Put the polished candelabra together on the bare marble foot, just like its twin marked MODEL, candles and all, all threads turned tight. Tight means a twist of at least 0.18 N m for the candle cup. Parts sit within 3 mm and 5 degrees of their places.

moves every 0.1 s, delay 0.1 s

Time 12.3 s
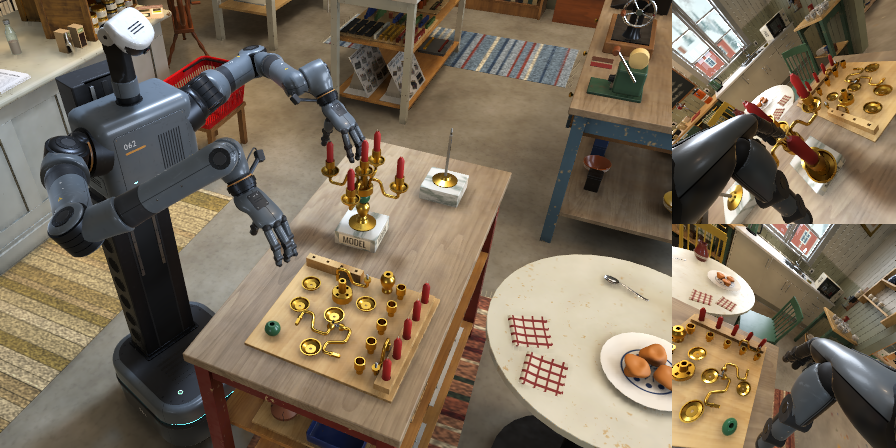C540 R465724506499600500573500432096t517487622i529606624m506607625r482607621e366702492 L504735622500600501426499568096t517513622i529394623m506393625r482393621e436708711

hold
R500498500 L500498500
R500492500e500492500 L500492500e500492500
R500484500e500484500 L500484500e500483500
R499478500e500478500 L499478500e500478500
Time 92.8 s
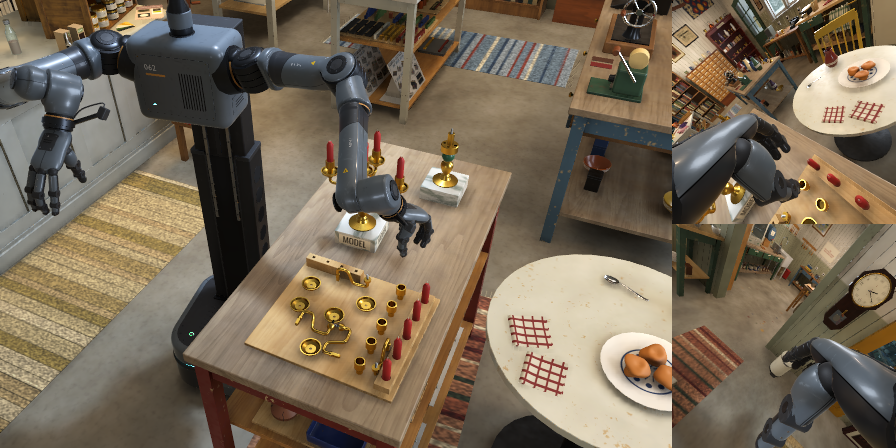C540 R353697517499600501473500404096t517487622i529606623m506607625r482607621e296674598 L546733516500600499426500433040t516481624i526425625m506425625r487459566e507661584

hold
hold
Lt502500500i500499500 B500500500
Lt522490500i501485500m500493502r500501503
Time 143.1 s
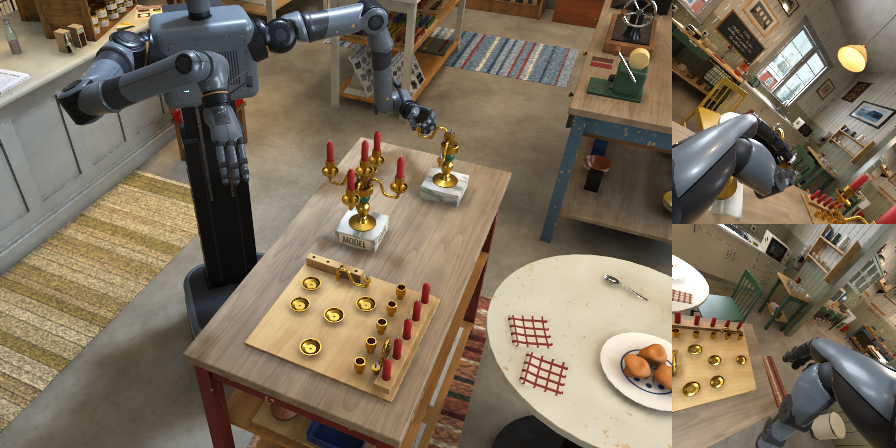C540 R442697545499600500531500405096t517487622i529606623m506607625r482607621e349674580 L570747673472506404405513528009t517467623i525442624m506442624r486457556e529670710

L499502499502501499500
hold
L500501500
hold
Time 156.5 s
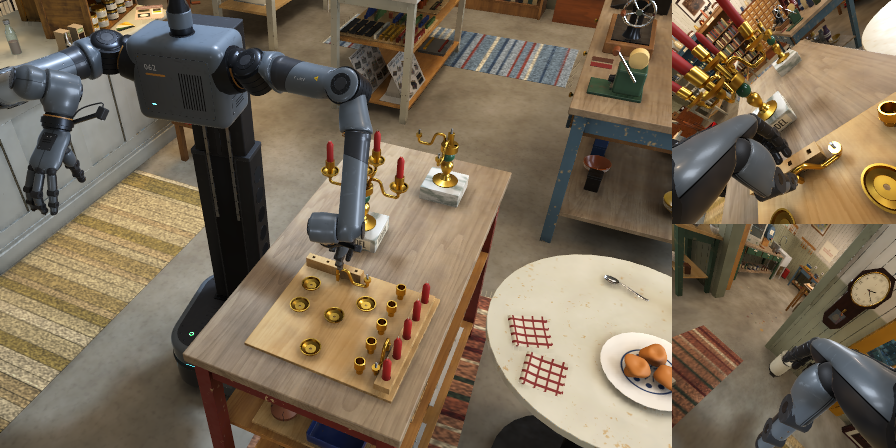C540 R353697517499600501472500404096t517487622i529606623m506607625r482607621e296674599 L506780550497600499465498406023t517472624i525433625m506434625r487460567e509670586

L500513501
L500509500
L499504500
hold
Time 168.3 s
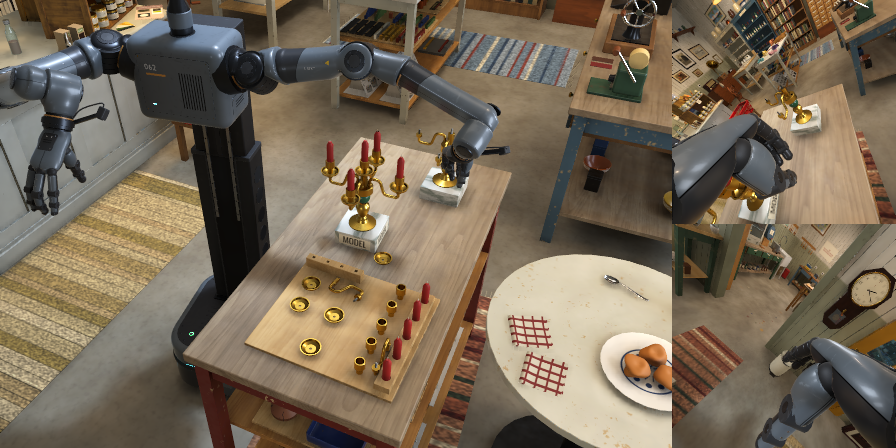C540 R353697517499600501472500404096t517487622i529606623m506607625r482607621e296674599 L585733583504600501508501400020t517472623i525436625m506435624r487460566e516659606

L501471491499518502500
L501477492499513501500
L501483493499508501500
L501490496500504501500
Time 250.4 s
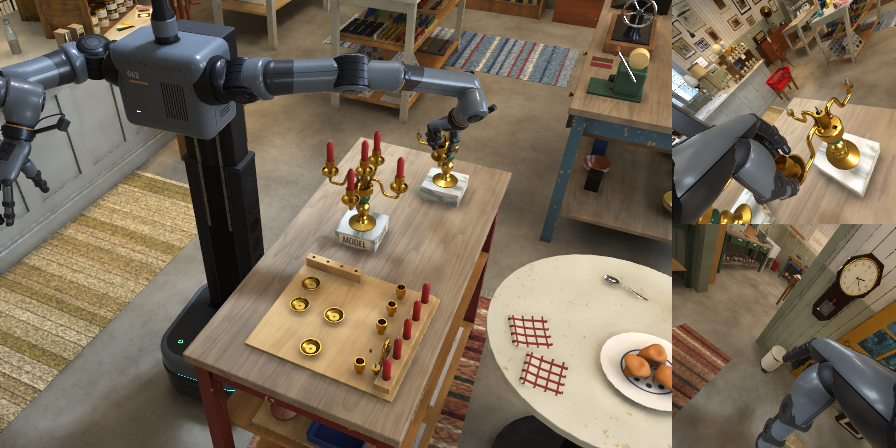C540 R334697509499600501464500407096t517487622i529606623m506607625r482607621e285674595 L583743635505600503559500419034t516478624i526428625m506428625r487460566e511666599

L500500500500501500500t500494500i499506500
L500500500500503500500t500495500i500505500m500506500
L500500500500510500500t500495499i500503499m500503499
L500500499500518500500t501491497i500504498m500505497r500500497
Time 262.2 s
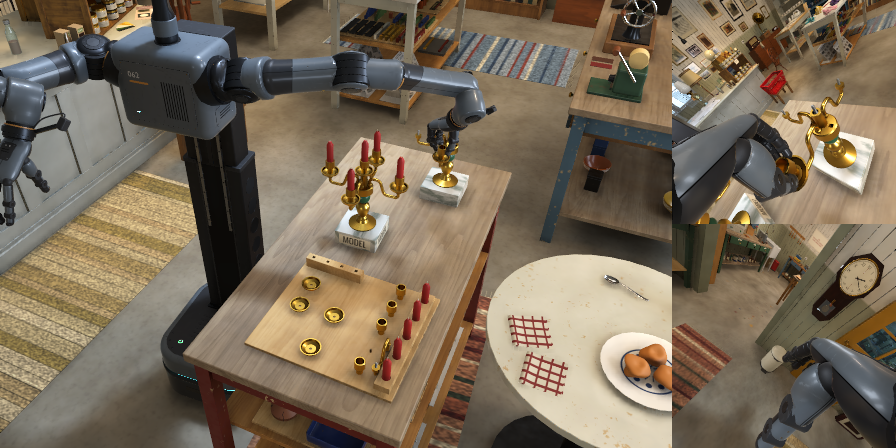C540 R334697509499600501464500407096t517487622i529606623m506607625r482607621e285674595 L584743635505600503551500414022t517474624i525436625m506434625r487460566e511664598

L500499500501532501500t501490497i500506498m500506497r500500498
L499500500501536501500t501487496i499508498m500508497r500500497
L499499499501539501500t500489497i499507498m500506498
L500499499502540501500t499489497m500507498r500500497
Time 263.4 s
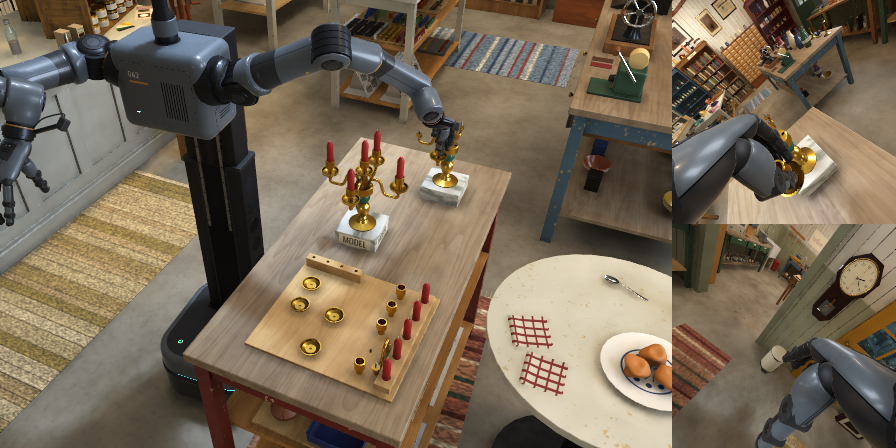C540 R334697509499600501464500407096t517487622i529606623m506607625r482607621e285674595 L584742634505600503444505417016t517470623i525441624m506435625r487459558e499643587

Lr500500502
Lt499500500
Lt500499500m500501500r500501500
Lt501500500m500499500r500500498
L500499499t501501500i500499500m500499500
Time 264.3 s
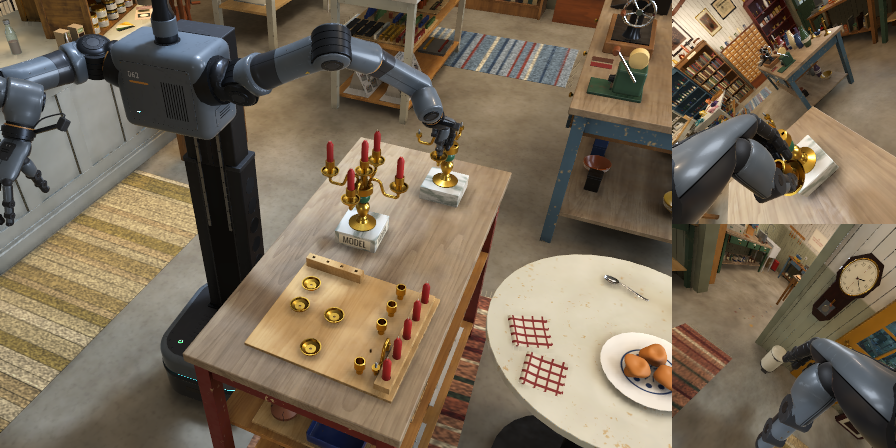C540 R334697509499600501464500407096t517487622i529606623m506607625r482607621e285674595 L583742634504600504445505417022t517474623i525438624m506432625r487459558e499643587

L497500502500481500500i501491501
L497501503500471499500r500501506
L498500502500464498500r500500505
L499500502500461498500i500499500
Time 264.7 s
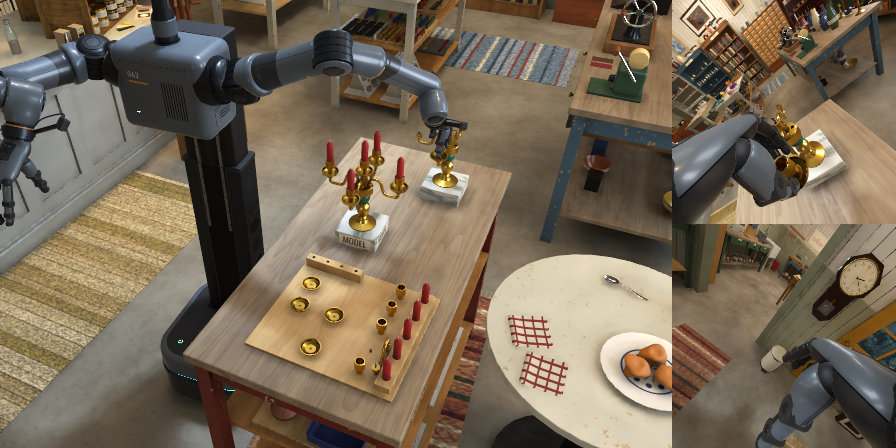C540 R334697509499600501464500407096t517487622i529606623m506607625r482607621e285674595 L582743635502600504468505405036t517479623i526428624m506426624r487460563e501647586

L500500501500461498500
L500500501500462498500
L500500501500464499500
L500500500500470499500
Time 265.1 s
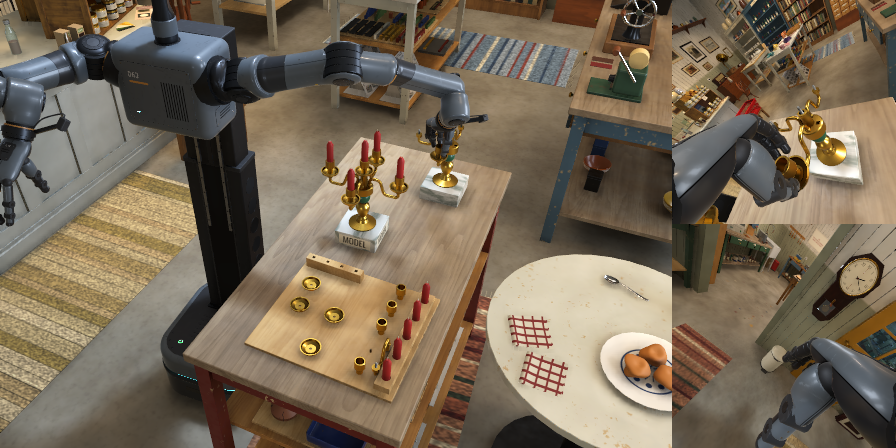C540 R334697509499600501464500407096t517487622i529606623m506607625r482607621e285674595 L582743636503600505526504404037t517480623i526427624m506426624r487459566e507656591

L500500500499476499500
L499500500499486499500
hold
hold
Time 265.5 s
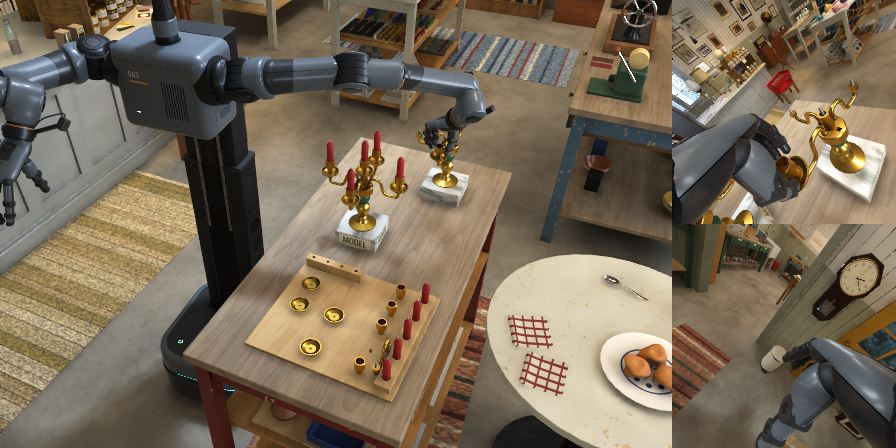C540 R334697509499600501464500407096t517487622i529606623m506607625r482607621e285674595 L582743636503600505559502419037t517480623i526427624m506426624r487459566e511665599

L500500500500500500500t500498500i500502500m500502500
Lt500493500i499507500m500507500
Lt500499500i500502500m500502500
L500500500500502501500t501493499i500503499m500503499r500500499
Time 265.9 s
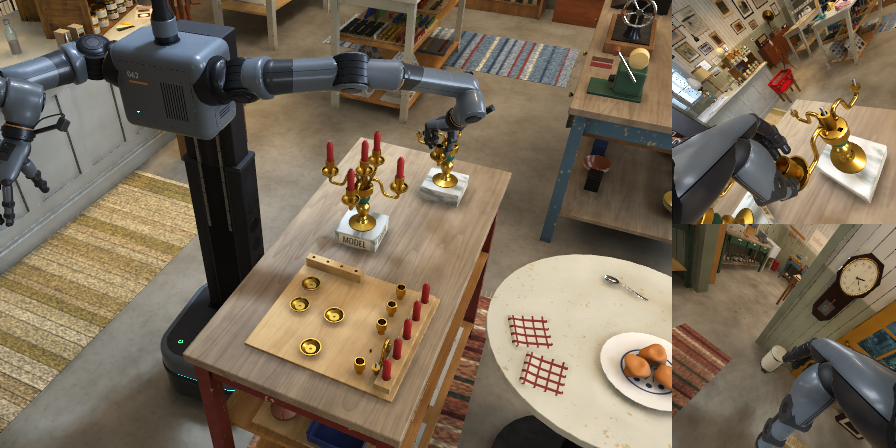C540 R334697509499600501464500407096t517487622i529606623m506607625r482607621e285674595 L581743636503600505559502419032t517478623i526429625m506428624r487459566e511665599

L500500500500510501500t500500501i500502500m500502500r500500501
L500500499500519501500t500497500i500504500m500504500
L499500499500526501500t500503501r500500501
L499499499500532502500t500503500i500504500m500504500
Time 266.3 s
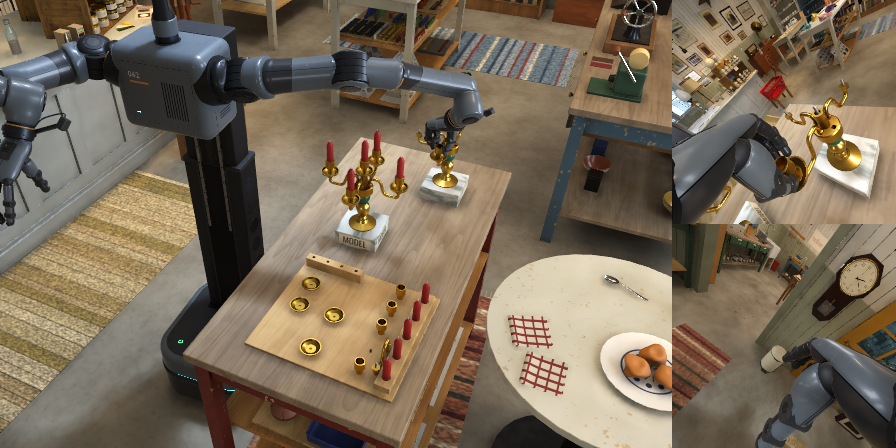C540 R334697509499600501464500407096t517487622i529606623m506607625r482607621e285674595 L582743636502600505546503411026t517474624i525433624m506432624r487460567e510662596

L499499500500536502500t501491498i500503499m500503499r500500499
L500499500500537502500t500497500i500501500m500501500
L500499500501534502500t500499500
L499500500501529501500t500493498i500504499m500504499r500500499
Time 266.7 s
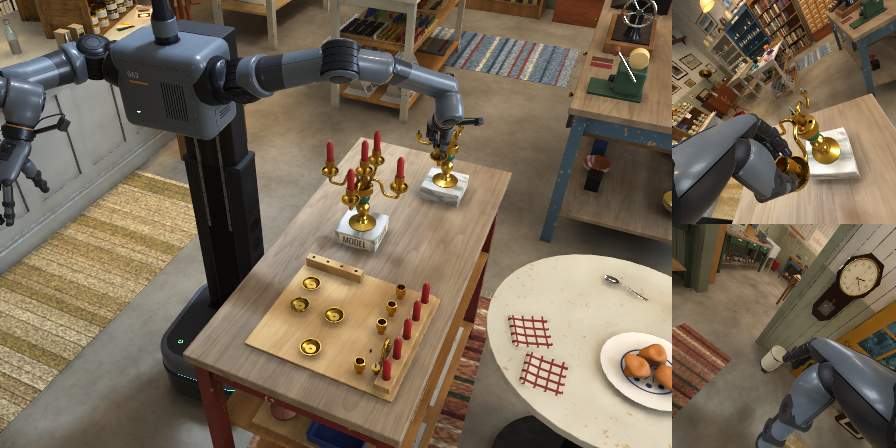C540 R334697509499600501464500407096t517487622i529606623m506607625r482607621e285674595 L582743635502600504496504400021t517473623i525435624m506435624r487459566e503652588

L499500500500517500500t501485496i499508498m500508497r500500497
L500499500500506500500t501481494i499510497m500509497
Lt500487496i499508498m500506498r500500497
L501500500t500489497r500500497
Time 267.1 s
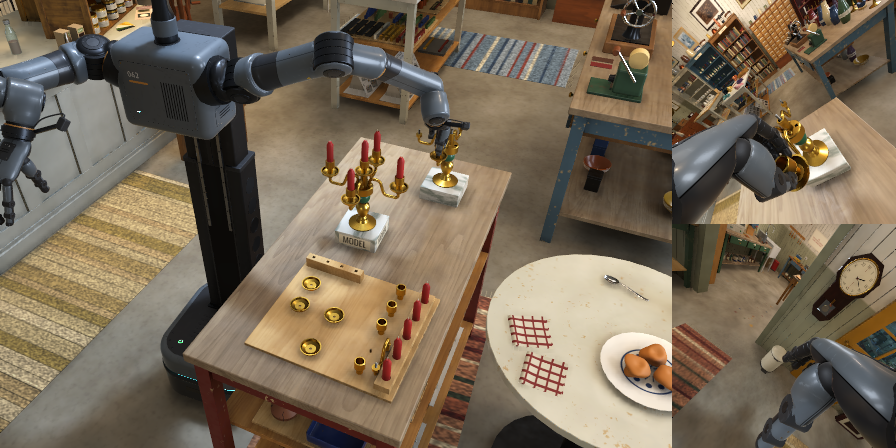C540 R334697509499600501464500407096t517487622i529606623m506607625r482607621e285674595 L581742635502600505468505405019t518471623i525436624m506436624r487459564e500647585

Lt500488497
Lt500486497m500506498r500500497
Lt500488497
Lt500495499i500503499m500502499r500500499
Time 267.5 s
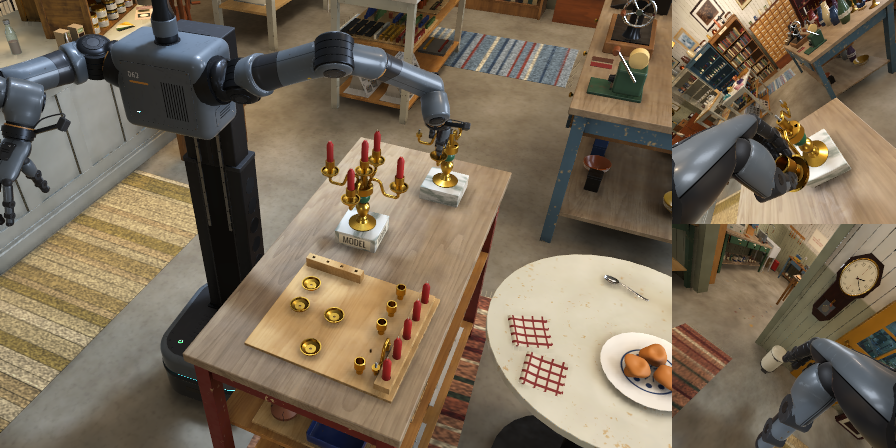C540 R334697509499600501464500407096t517487622i529606623m506607625r482607621e285674595 L582743635502600505468506405019t517472623i525436624m506437624r487459561e500647585

L500500500500499500500t500501500i500499500m500499500r500500502
L500500500500490499500t500501500r500500502
L500500501500478499500t500502500i500498500m500498500
L500500501499469498500t500502500i500498500m500498500
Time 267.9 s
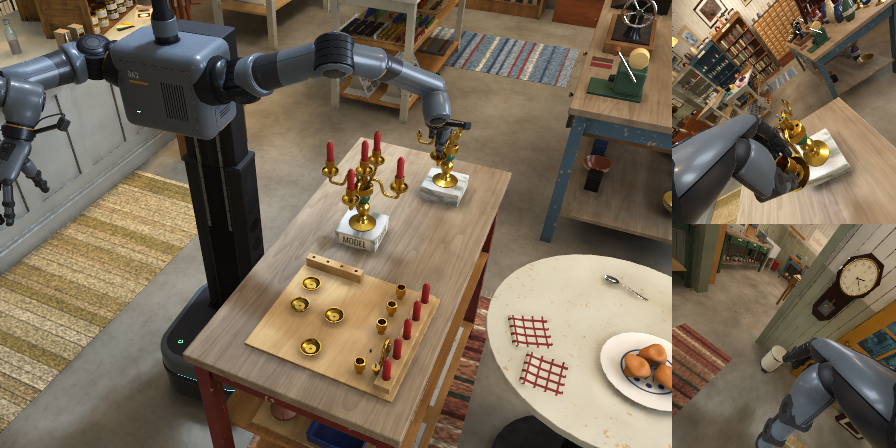C540 R334697509499600501464500407096t517487622i529606623m506607625r482607621e285674595 L582743635502600505474505403022t517473623i525435624m506435624r487459561e501648586

L501500501500464498500t500504500i500496500m500496500
L501501501500463498500t500504499
L500500501500464498500t500502500i500496500m500496500r500500501
L499500501499467499500t500501500r500500503
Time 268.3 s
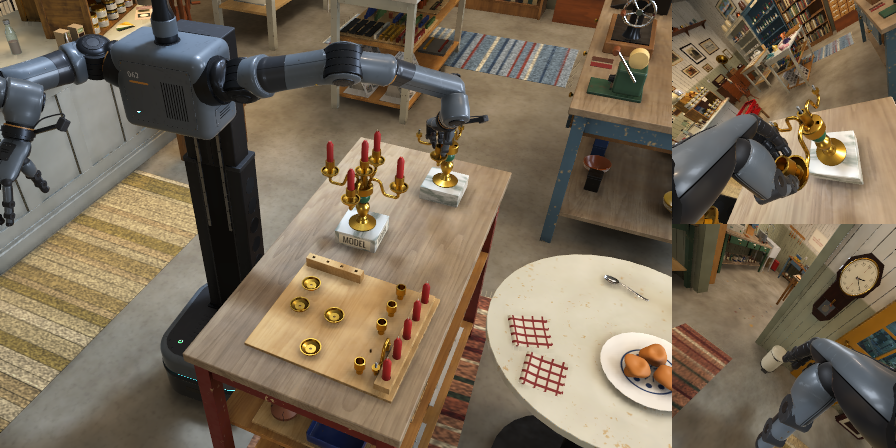C540 R334697509499600501464500407096t517487622i529606623m506607625r482607621e285674595 L582743635503600505525504403029t517477623i525432624m506432624r487459562e507657591

L499500501499471499500i500498500m500498500r500500504
L499500500500476499500
L500500501500481499500r500500502
L500501501499488499500m500499500
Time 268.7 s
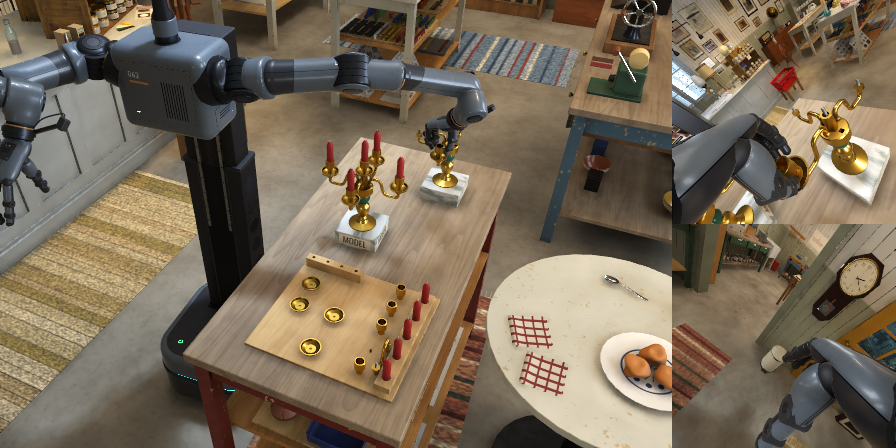C540 R334697509499600501464500407096t517487622i529606623m506607625r482607621e285674595 L581743636502600505565503424032t517478623i526429624m506429624r487459565e512667601

Lr500500501
L500499500500500500500
hold
Lt500499500i500501500m500501500
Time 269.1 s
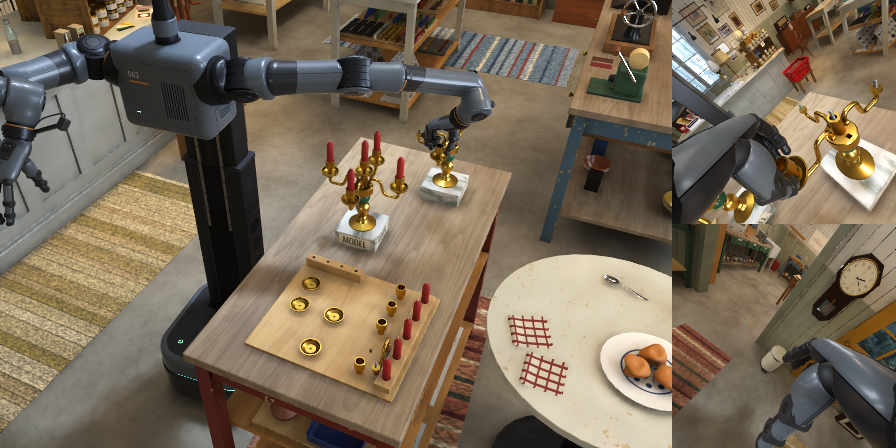C540 R334697509499600501464500407096t517487622i529606623m506607625r482607621e285674595 L581743636502600505573502431033t517478623i526429624m506428624r487459566e513670605

Lt500496500i500504500m500504500
hold
L500500500500501500500t500496500i500504500m500504500
L500500499500502500500t500497500i500504500m500504500
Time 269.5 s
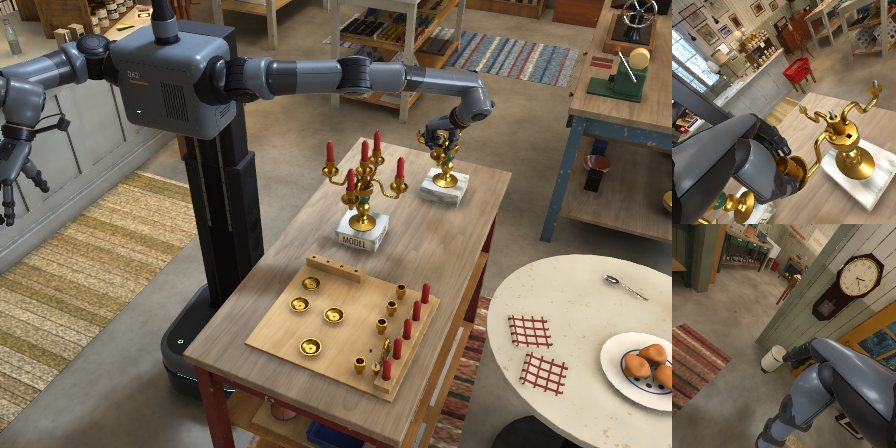C540 R334697509499600501464500407096t517487622i529606623m506607625r482607621e285674595 L581743636502600505572502431027t517475623i525432624m506431624r487459567e513670605

L499500499500508501500t500497500i500504500m500504500
L499500500500516501500t500497500
L500500500500525501500t500494499i500502499m500502499
L500499499500533502500t501485496i500506498m500506498r500500497
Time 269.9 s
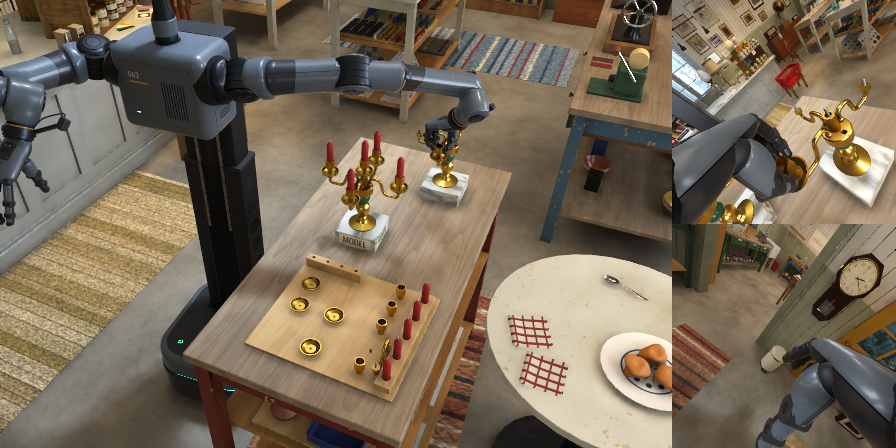C540 R334697509499600501464500407096t517487622i529606623m506607625r482607621e285674595 L582743636502600505563502422021t517473623i525435625m506435624r487459567e512666601

L499499499500539502500t501480493i499509497m500509496
L499500499500543502500t500484495i499507498r500500497
L500500499501546502500i499509498m500510497r500500497
L500500499500548502500t496486496m500509497r500500497
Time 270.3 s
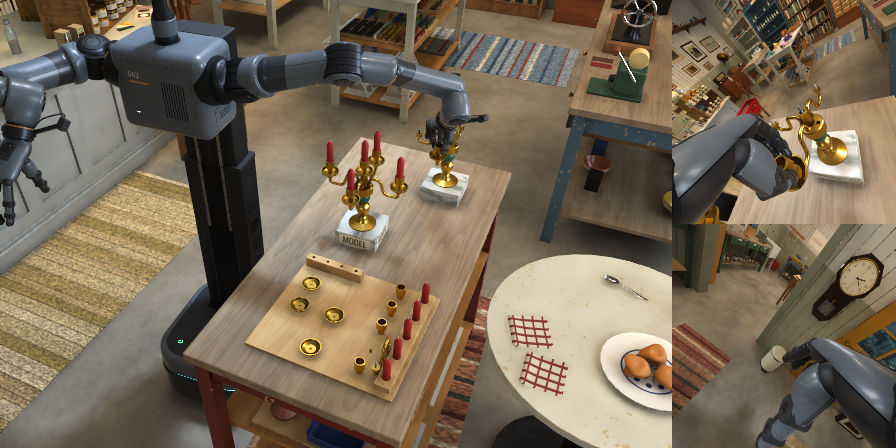C540 R334697509499600501464500407096t517487622i529606623m506607625r482607621e285674595 L582743635502600504511504401017t521469623i525436624m506435624r487459564e505654589

L500500499500543503500t495487496i499507498
L499500498500534502500t495490497i500505498m500508497r500500497
L498500499500521501500t495494498i500501500m500508498
Lt496496499i500497501m500507498r500499497
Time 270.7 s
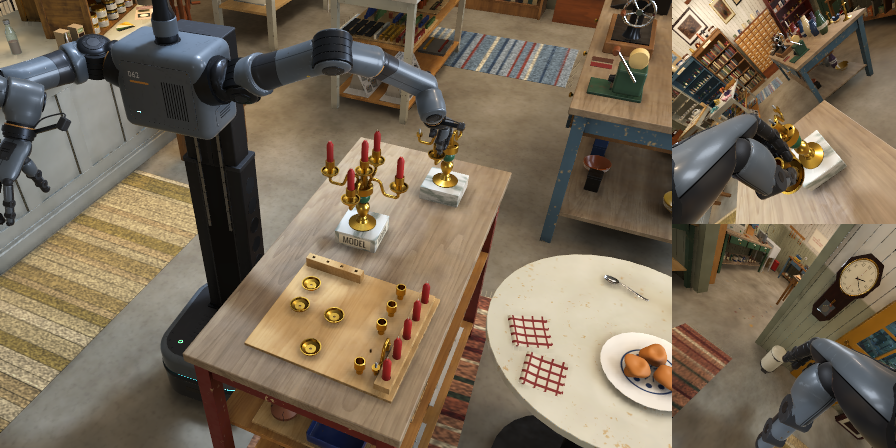C540 R334697509499600501464500407096t517487622i529606623m506607625r482607621e285674595 L582742635502600505450505413012t519466622i525442623m506433625r487459561e499645585

Lt495498499
L500501500t496500499i500499500r500499498
Lt497500500m500506498r500499499
L499500500500500500500t500499500m500502499
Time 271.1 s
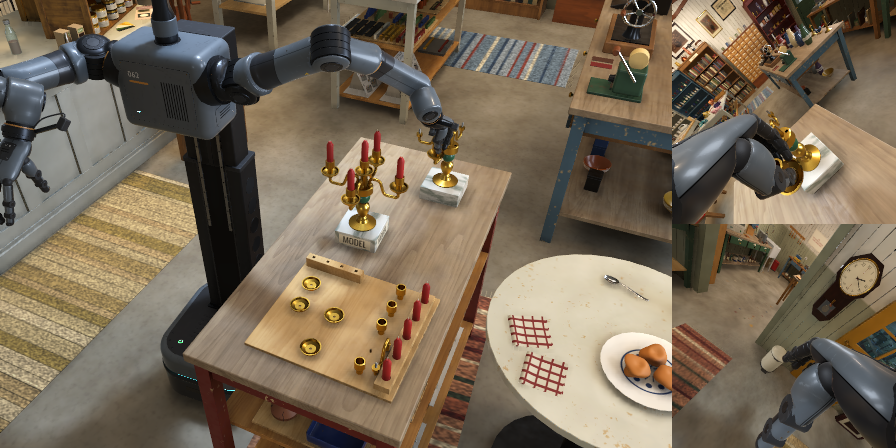C540 R334697509499600501464500407096t517487622i529606623m506607625r482607621e285674595 L582742635502600505445505417014t518466622i525440623m506433625r487458558e498644585

Lt501499500m500499500r500501501
Lt501500500i500499500m500498500r500501501
Lt501502500i500498500m500498500
L499500501497500501500t500503500i500497500m500498500
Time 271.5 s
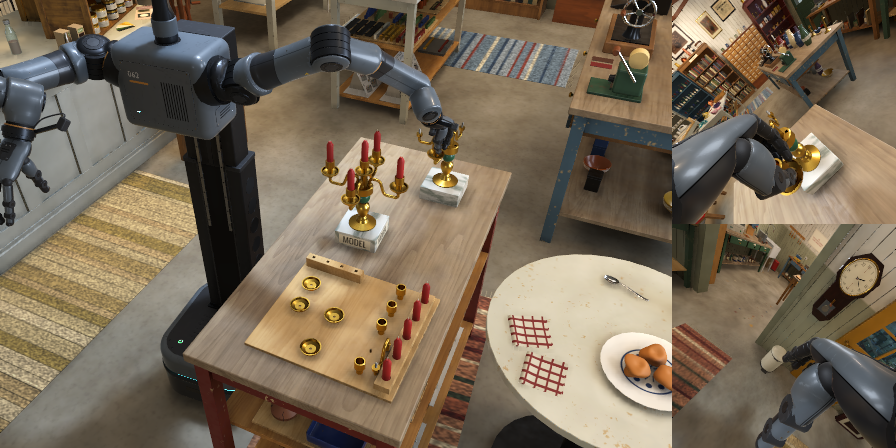C540 R334697509499600501464500407096t517487622i529606623m506607625r482607621e285674595 L582742635502600505444506417014t518466622i525440623m506431625r487459558e498644585

L499500503495499502500t500506501i501494501m500496500r500500501
L498499504494490502500t499513501i501488501m500492499r500501504
L498499504493480502500t498515501i501489501m500495499r500501506
L499500504494468501500i501492501m500498500r500501506
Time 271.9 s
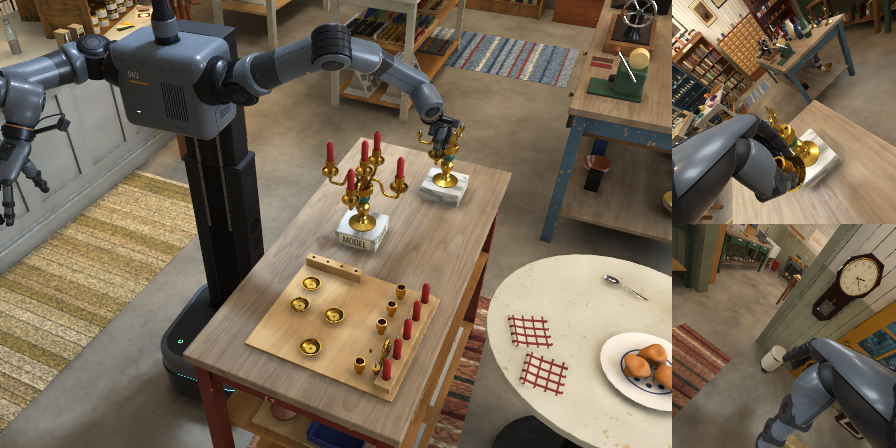C540 R334697509499600501464500407096t517487622i529606623m506607625r482607621e285674595 L581742636499600499449499414027t519473623i525433624m506426625r487459559e499644587

L499500503495459500500t499504500m500501500r500500505
L499500502497453499500t500499500i500498500
L499500501499449499500t500498500
L499500502501447499500r500500501
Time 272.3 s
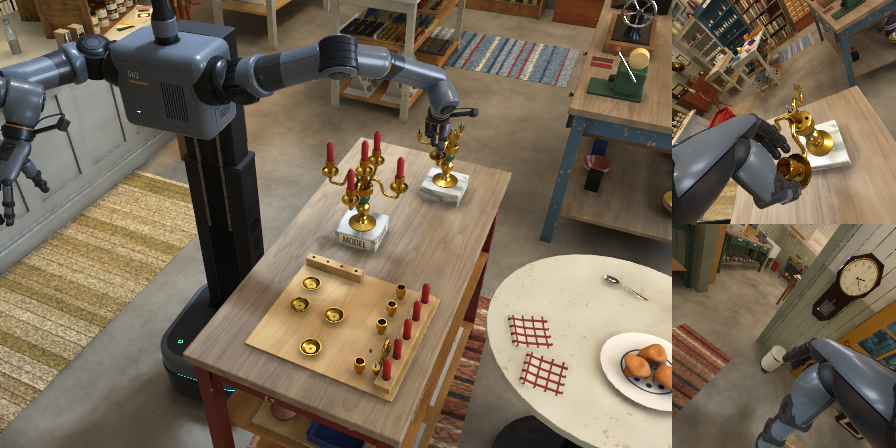C540 R334697509499600501464500407096t517487622i529606623m506607625r482607621e285674595 L581742637503599490505490401041t517483623i526425625m506424625r487460566e504651589

L499500501500447499500
L499500500500449499500
L499500500500451500500
L499501500499457500500
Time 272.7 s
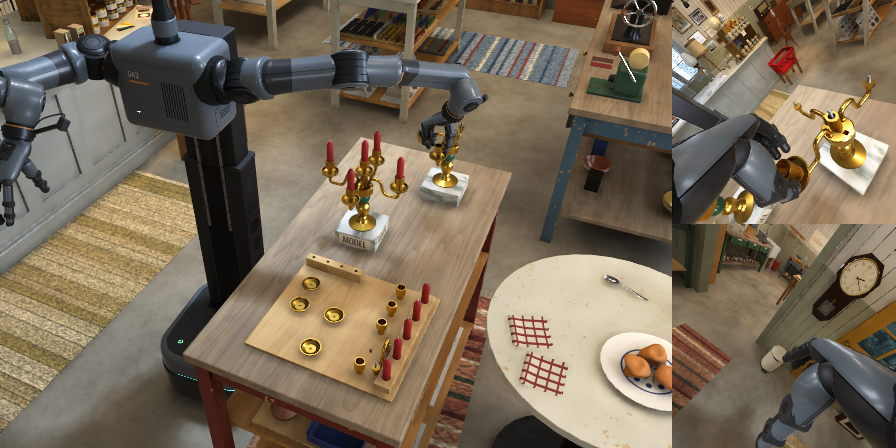C540 R334697509499600501464500407096t517487622i529606623m506607625r482607621e285674595 L580742637511599495574489434040t517482623i526425624m506425625r487460567e511664599

L499501501499465499500
L499500501499479499500
L499499500499492500500
hold
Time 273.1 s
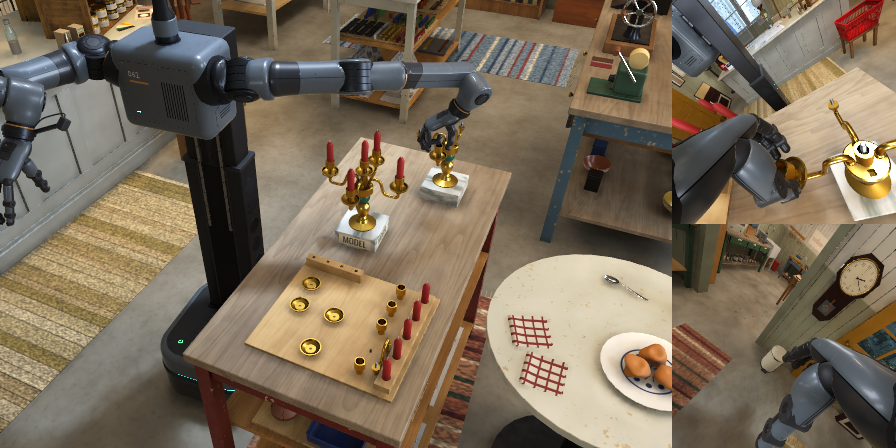C540 R334697509499600501464500407096t517487622i529606623m506607625r482607621e285674595 L580743638512599500597488479040t517482623i526425624m506425625r487460567e514674611

hold
L502501498501501498500t500499500i500501500m500502500
L503501498502501496500t500493500i499507500m500507500
L501501498501501497500t500489500i499511500m500511500
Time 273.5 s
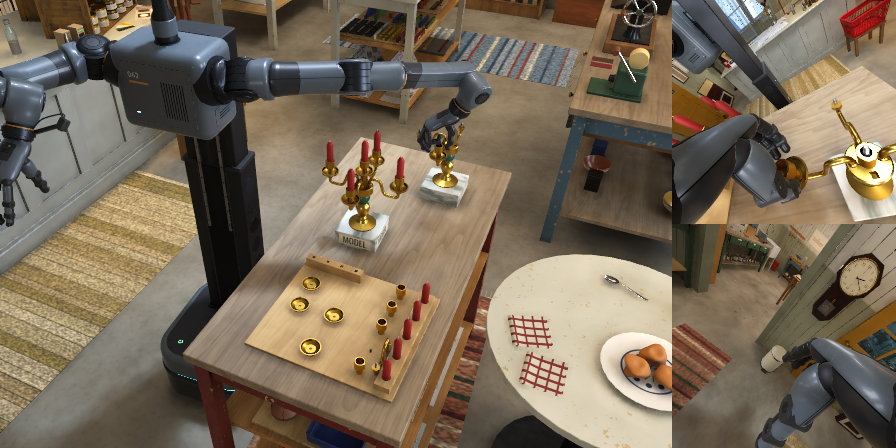C540 R334697509499600501464500407096t517487622i529606623m506607625r482607621e285674595 L580743637513599500597487480040t517481623i526425624m506425625r487460567e514673611

Lt500494499i500502500m500503499r500500499
L500499500500501500500t500501500i500501500m500501500r500499500
Lt500498500i500503500m500503500r500500501
Lr500500501
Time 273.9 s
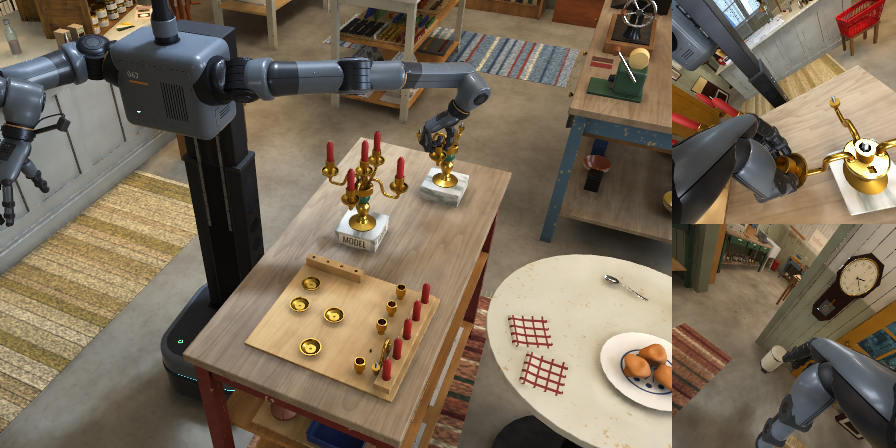C540 R334697509499600501464500407096t517487622i529606623m506607625r482607621e285674595 L580743636516599501596485479026t517474623i526431625m506432624r487460566e514672608

L500500500500503500500
L500500500501513500500i500501500
L500500500501523501500t500492498i500503499m500504498r500500498
L500500500501532501500t501486496i500506498m500507497r500500497
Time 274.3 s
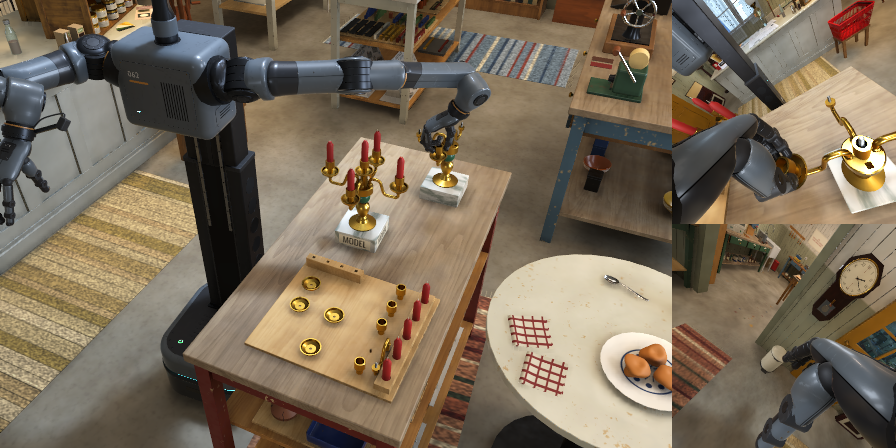C540 R334697509499600501464500407096t517487622i529606623m506607625r482607621e285674595 L581743637516599500594485470022t517473624i525435625m506434625r487460567e513670606

L501500501502538501500
L501499500502537502500t500490497m500505498r500500497
L500499499501531502500t498490497m500506498r500500497
L500500499501518500500t497489497m500507498r500500497
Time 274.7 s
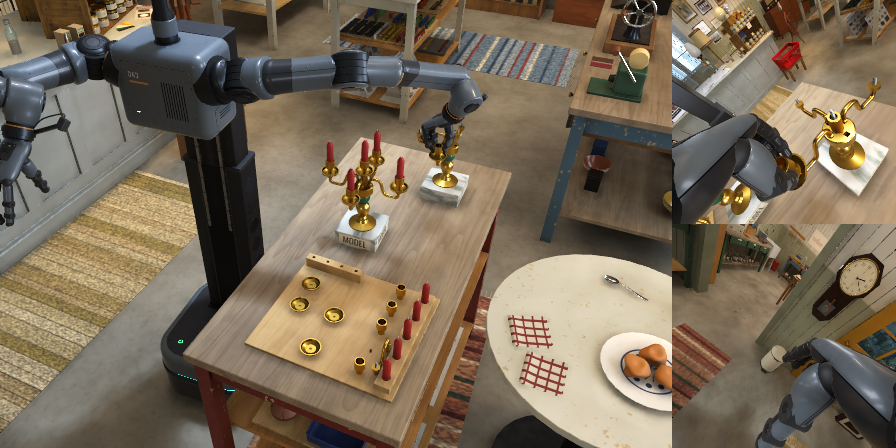C540 R334697509499600501464500407096t517487622i529606623m506607625r482607621e285674595 L581743637512599495567488427018t520470623i525436624m506435624r487460564e510662597

L500500499501507500500t495489497i500506499r500500497
Lr500500497
hold
Lt497489497m500506498r500499497
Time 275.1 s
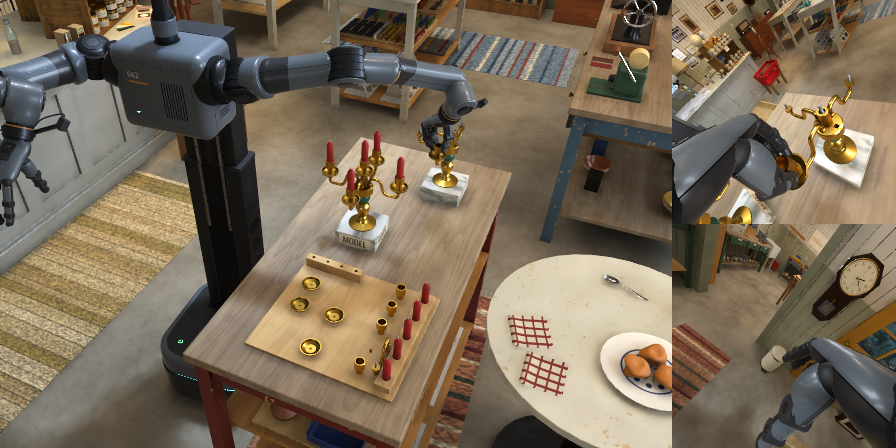C540 R334697509499600501464500407096t517487622i529606623m506607625r482607621e285674595 L581742636511599494554489416019t519471623i525435625m506436624r487460560e508659594

Lt497490497i500505498m500505498
L501500500500505499500t497492497m500504498
L501500500500514500500t497492498r500499499
L501500500500521501500
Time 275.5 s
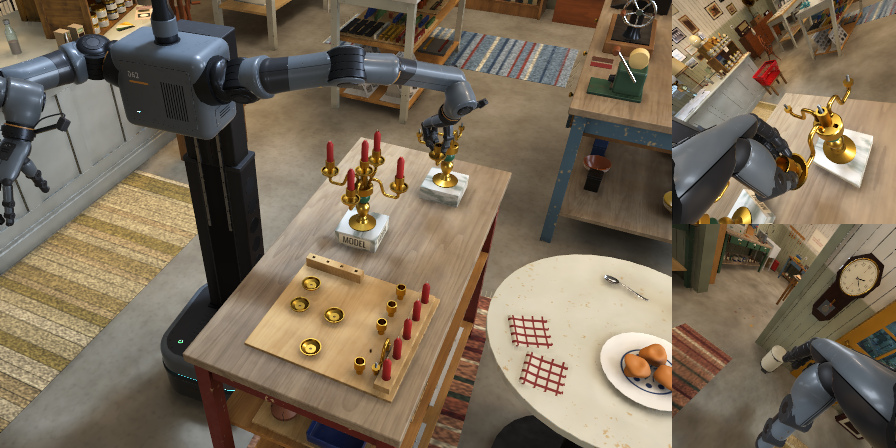C540 R334697509499600501464500407096t517487622i529606623m506607625r482607621e285674595 L581743636511599494552489415019t518471623i525436624m506436624r487459557e508658594

L501500500501524501500t497488497i500507499m500505499r500499499
L500500500501518500500t497486496m500507498
L499500499500509500500i500505499
Lt497488496
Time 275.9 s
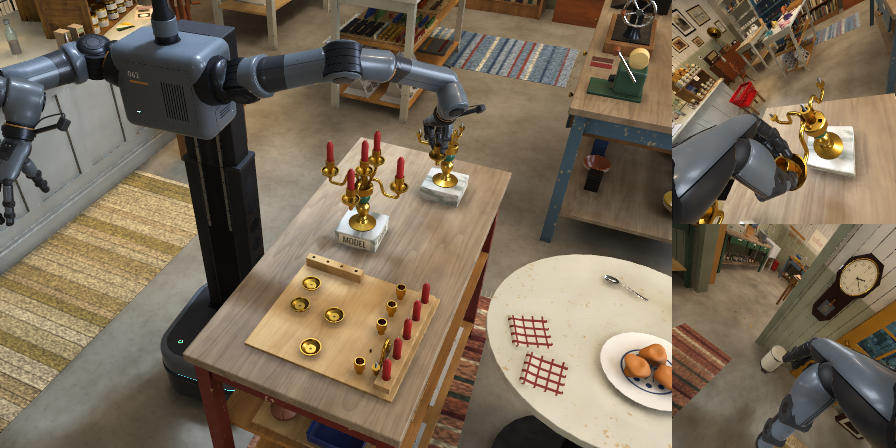C540 R334697509499600501464500407096t517487622i529606623m506607625r482607621e285674595 L581742636508599493525491403018t518471623i525437624m506435624r486458556e505654590

Lt497490497i500504498m500506497
Lt496491498m500506498
L500500500t498496499i500502500m500503499
Lt500499500i500500501m500500501
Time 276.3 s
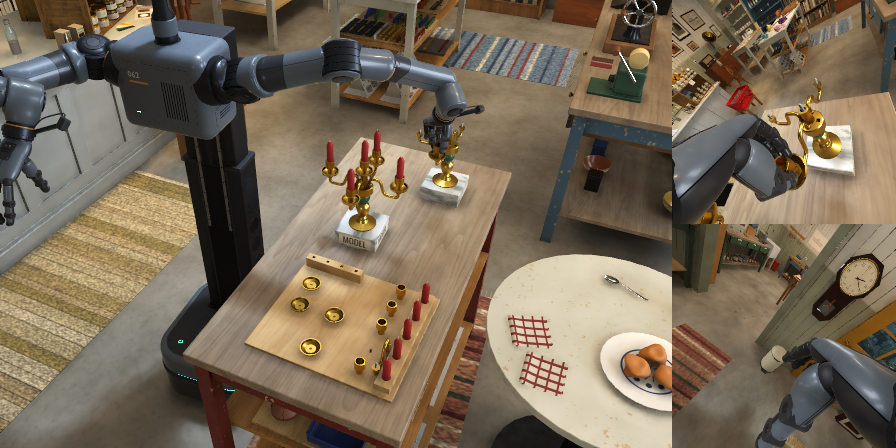C540 R334697509499600501464500407096t517487622i529606623m506607625r482607621e285674595 L581742636507599492522491403019t518471623i525436624m506434624r486457556e505653590

Lt501500499i500499500m500499500
Lt501501500i500499500m500498500
L500499501t500502500i500498500m500498500
L500498501t500502500i500497500m500497500
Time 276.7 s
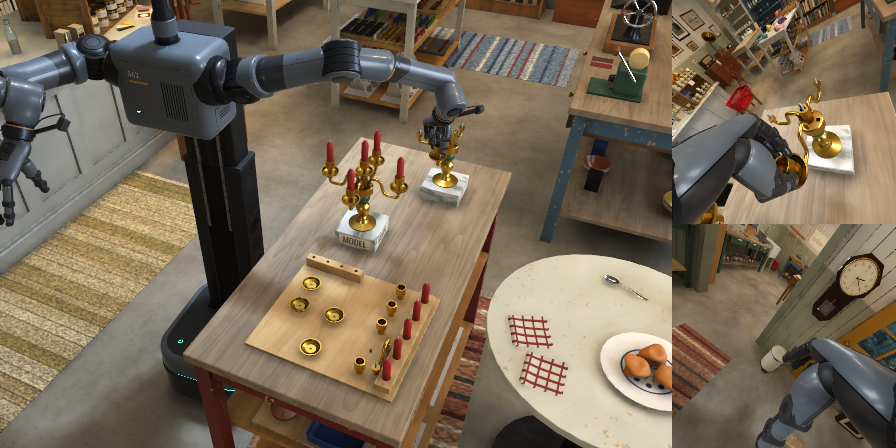C540 R334697509499600501464500407096t517487622i529606623m506607625r482607621e285674595 L581742636508599492522491403023t518473623i525434624m506433625r486457556e505653590

L500493501t500508500i501492500m500494500r500501504
L499486500t499507500r500502506
L499476499r500502508
L499465497500498500500e492485496
